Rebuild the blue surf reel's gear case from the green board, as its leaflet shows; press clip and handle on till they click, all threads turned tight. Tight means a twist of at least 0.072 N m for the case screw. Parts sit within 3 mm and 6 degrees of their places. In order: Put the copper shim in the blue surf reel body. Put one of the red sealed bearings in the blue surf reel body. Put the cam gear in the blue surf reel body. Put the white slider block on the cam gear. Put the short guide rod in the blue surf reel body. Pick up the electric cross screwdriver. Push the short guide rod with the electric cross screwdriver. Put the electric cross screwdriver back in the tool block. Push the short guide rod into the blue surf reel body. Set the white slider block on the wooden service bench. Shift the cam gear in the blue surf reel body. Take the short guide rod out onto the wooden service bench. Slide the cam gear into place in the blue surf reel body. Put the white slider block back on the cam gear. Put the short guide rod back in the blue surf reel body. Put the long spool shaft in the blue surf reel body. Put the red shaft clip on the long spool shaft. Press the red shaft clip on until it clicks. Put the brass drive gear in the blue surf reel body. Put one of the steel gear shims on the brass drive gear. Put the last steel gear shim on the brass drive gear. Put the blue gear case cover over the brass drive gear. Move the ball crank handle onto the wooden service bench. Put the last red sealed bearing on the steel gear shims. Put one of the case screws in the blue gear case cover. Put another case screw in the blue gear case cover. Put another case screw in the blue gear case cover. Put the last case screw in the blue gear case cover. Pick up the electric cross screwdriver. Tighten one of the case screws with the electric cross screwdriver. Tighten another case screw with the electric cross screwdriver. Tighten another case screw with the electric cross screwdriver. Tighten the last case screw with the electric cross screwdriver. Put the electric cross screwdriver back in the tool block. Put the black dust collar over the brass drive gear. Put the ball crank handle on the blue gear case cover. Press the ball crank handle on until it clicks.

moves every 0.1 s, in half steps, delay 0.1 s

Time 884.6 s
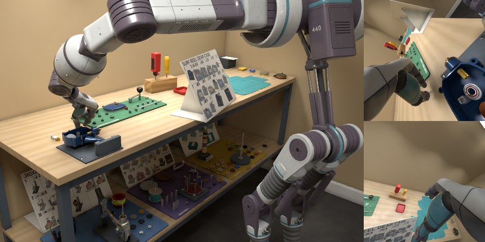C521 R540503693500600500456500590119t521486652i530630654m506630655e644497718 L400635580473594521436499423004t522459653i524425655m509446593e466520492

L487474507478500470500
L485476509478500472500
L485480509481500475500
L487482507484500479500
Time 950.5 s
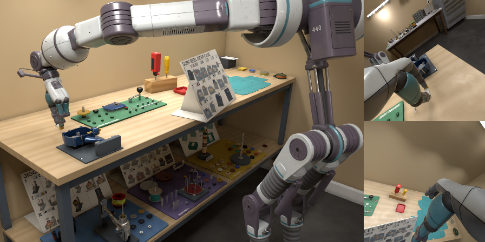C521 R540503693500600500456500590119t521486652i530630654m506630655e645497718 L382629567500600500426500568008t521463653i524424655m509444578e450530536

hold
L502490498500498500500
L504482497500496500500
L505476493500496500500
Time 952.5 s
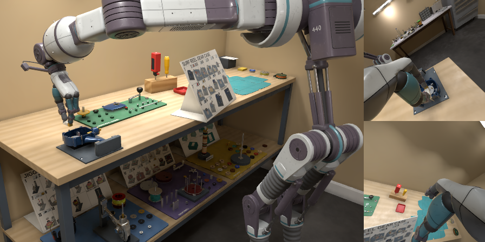C521 R540503693500600500456500590119t521486652i530630654m506630655e645497718 L399617546500600500420500561008t521463653i524424655m509444578e460521503

L515506483500498500500
L511508486
L508512488
L503510493
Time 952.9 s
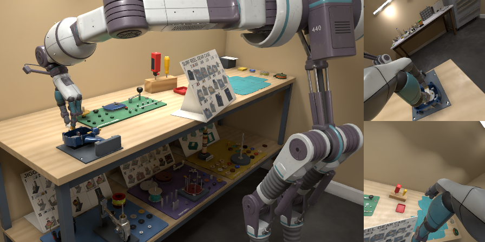C521 R540503693500600500456500590119t521486652i530630654m506630655e645497718 L402619541500600500420500560008t521463653i524424655m509444578e462519499

L502506498
hold
hold
hold
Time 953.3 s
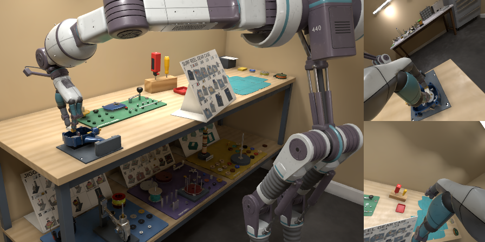C521 R540503693500600500456500590119t521486652i530630654m506630655e645497718 L403620541500600500420500560008t521463653i524424655m509444578e462520499

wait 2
L500516502500498500500
L500530502
L500530502500498500500
L500522500
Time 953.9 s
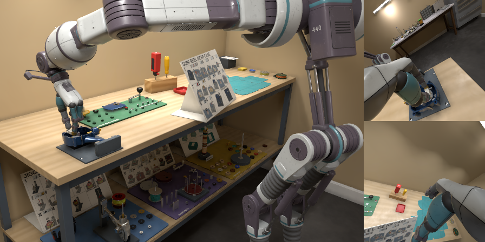C521 R540503693500600500456500590119t521486652i530630654m506630655e645497718 L403624541500600500419500559008t521463653i524424655m509444578e461520501

L500516498
L500510500
L500504500
L500502500
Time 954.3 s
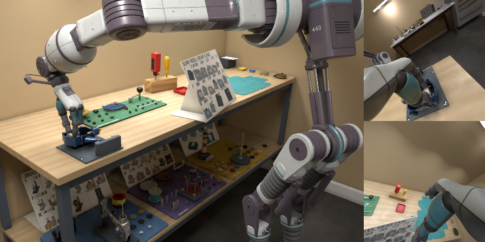C521 R540503693500600500456500590119t521486652i530630654m506630655e645497718 L403627541500600500419500558008t521463653i524424655m509444578e460521502

hold
hold
L500502500
L500504500
hold
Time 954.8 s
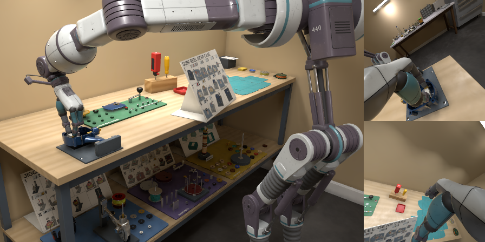C521 R540503693500600500456500590119t521486652i530630654m506630655e645497718 L403628541500600500419500558008t521463653i524424655m509444578e460521502

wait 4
L500502500
hold
hold
hold
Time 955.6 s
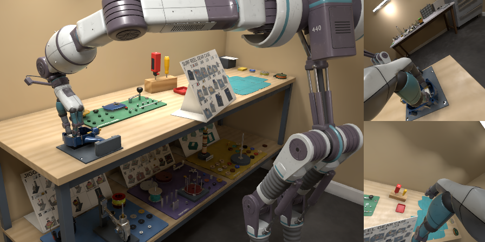C521 R540503693500600500456500590119t521486652i530630654m506630655e645497718 L403628541500600500419500558008t521462653i524424655m509444578e460521503

hold
hold
hold
L500502500500504500500
L500502500500508500500
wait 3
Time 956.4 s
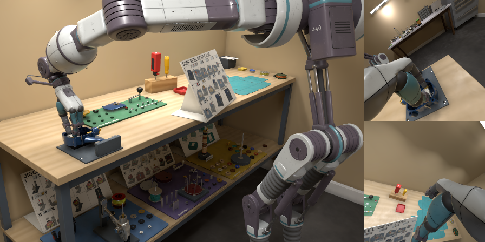C521 R540503693500600500456500590119t521486652i530630654m506630655e645497718 L403628541500600500421500561008t521462653i524424655m509444578e460521502

hold
hold
L500502500
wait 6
Lt501490497i501508497m500500501
Lt501494499i501504499m500499504
Lt501499500i500499500m499501511
Lt501501500i500498500m500501508
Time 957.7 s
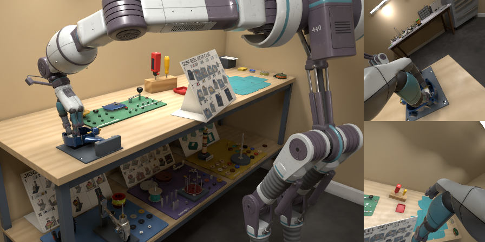C521 R540503693500600500456500590119t521486652i530630654m506630655e645497718 L403629541500600500421500561007t521462653i524423655m509444583e460521503

Li499497500m500501505
Lm500500503
Lt500502500i500499500
Lm500500503
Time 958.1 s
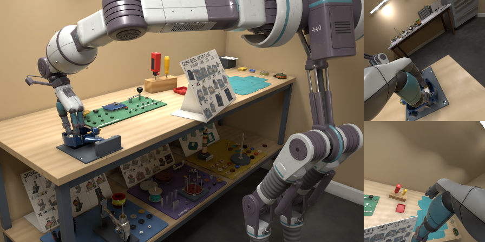C521 R540503693500600500456500590119t521486652i530630654m506630655e645497718 L403629541500600500421500561008t521462653i523421655m509446589e460521503

L500498500m500500503
L500492500
L500482500m500500502
L500470500
L500466500t500499500
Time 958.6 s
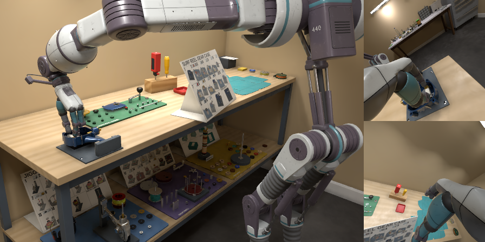C521 R540503693500600500456500590119t521486652i530630654m506630655e645497718 L403627541500600500421500561010t521463653i524421655m509446592e461520502

L500470500e506500487
Re496504501 L500478500e506504489
hold
L498496502
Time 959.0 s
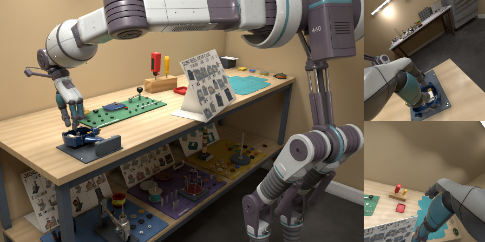C521 R540503693500600500456500590119t521486652i530630654m506630655e644497718 L403620541500600500421500561009t521463653i524421655m509446593e462520499

hold
hold
hold
L504510497500502498500t500497500i500504500
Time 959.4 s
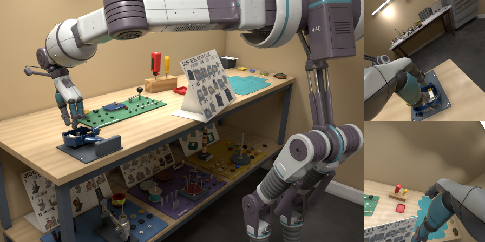C521 R540503693500600500456500590119t521486652i530630654m506630655e644497718 L403620541500600500421500561009t521463653i524421655m509446593e462520499

L505520495498502498500t500496500i500506500
L503528495t500496500
L502530500t500499500i500502499
L500524500t500496499i501505498m500500499
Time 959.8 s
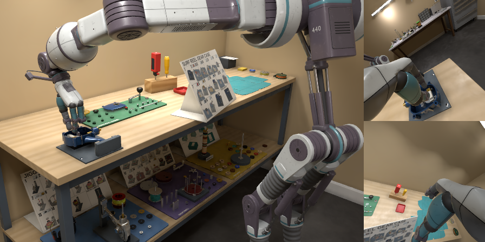C521 R540503693500600500456500590119t521486652i530630654m506630655e644497718 L403625540501600499421501562002t522459653i524426655m509446593e461521500

L500518500t499500500i500501500m499500500
L500512500t499500500i500499500
L500506500t500498500i500501500m500500499
L500502500t501493498i501507498m501500496
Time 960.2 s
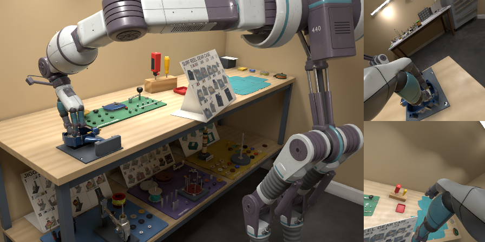C521 R540503693500600500456500590119t521486652i530630654m506630655e644497718 L403628540501600499421501562001t521458653i524428654m508446593e460521502

Lt501491498i501508498
Lm500500496
Lt499505502i499493502m500500504
Li499493502
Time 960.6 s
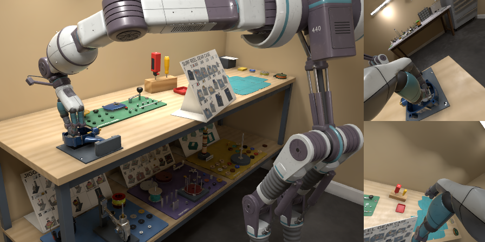C521 R540503693500600500456500590119t521486652i530630654m506630655e644497718 L403628540501600499421501562000t522451652i525434653m509446588e460521502

Lm500500504
hold
Li499498501
hold
hold
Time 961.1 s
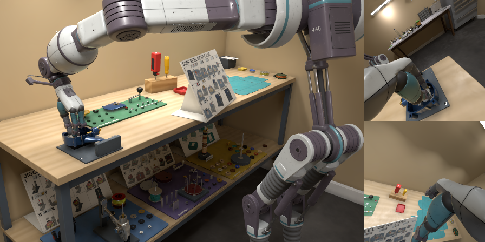C521 R540503693500600500456500590119t521486652i530630654m506630655e644497718 L403628540501600499421501562000t521457653i524428655m509446593e460521502

Li500498500
L500504500
Li500497500
hold
hold
